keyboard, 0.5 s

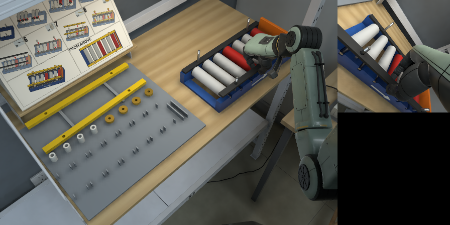R 286 769 771, 19 96 21, -66 -3 75, 5, tips 20 40 148, 21 73 150, 8 54 76, -13 52 68. Base. Camera 855, -1 80 61, 100 1 0

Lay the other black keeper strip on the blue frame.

> f21 x5
